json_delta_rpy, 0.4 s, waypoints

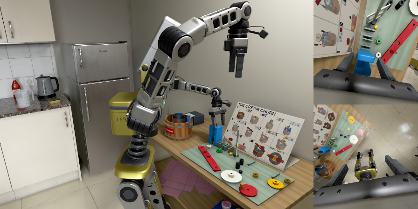R 391 -100 575, 0 0 -100, 0 -100 0, 110. L 426 386 156, 13 -16 -98, -77 -64 0, 69. Base. Camera 204 -955 712, -13 95 -30, 99 12 -2

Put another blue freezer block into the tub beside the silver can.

{"right": {"position": {"x": -0.1, "y": 0.0, "z": 0.1}}, "left": {"position": {"x": -1.0, "y": 0.2, "z": -20.3}, "rotation": {"roll": 0.0, "pitch": -0.1, "yaw": 0.0}}}
